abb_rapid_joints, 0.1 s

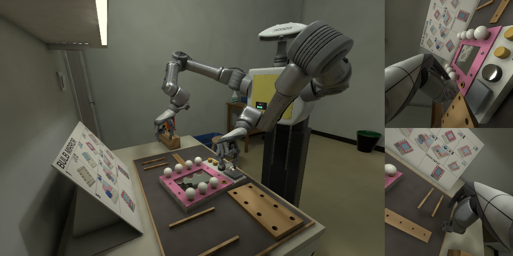R joints 105 75 -115 114 -120 53 -92, 592 -302 120, 0 0 -100, 97 -24 0, 25, tips 14 22 134, 16 79 135, 7 47 80, -11 43 71. L joints 104 32 -126 137 26 -93 115, 537 68 94, 37 40 -84, -90 38 -22, 14, tips 15 -29 134, 16 -72 135, 7 -48 68, -11 -47 60. Torso joints 685. Base. Camera 1000 444 426, -59 -75 -29, -77 63 -5
T_ROB_R: MoveAbsJ [104.7,74.9,-114.7,114.0,-119.9,52.6,-91.6], vmax, fine, tool0;
T_ROB_R: g_MoveTo 25.2;
T_ROB_R: Set_thumb [13.8,21.7,133.9];
T_ROB_R: Set_index [16.2,79.4,135.2];
T_ROB_R: Set_middle [7.0,46.8,79.8];
T_ROB_R: Set_ring [-10.7,43.5,71.1];
T_ROB_L: MoveAbsJ [103.9,32.2,-126.2,137.2,26.2,-93.0,115.0], vmax, fine, tool0;
T_ROB_L: g_MoveTo 14.5;
T_ROB_L: Set_thumb [15.1,-29.4,133.6];
T_ROB_L: Set_index [16.0,-71.8,134.9];
T_ROB_L: Set_middle [6.7,-48.3,67.7];
T_ROB_L: Set_ring [-10.8,-46.6,60.5];
Set_torso [685.5];
Set_base [0.0,0.0,0.0];

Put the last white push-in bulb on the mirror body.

T_ROB_R: g_MoveTo 25.4;
T_ROB_R: Set_thumb [13.8,21.1,134.1];
T_ROB_R: Set_index [16.1,79.4,135.2];
T_ROB_R: Set_middle [7.0,46.8,79.4];
T_ROB_R: Set_ring [-10.7,43.4,70.9];
T_ROB_L: MoveAbsJ [101.8,36.2,-125.0,138.1,22.0,-92.1,121.3], vmax, fine, tool0;
T_ROB_L: g_MoveTo 0.0;
T_ROB_L: Set_thumb [16.2,-44.9,129.5];
T_ROB_L: Set_index [18.2,-55.9,130.1];
T_ROB_L: Set_middle [6.7,-48.4,67.6];
T_ROB_L: Set_ring [-10.8,-46.7,60.5];
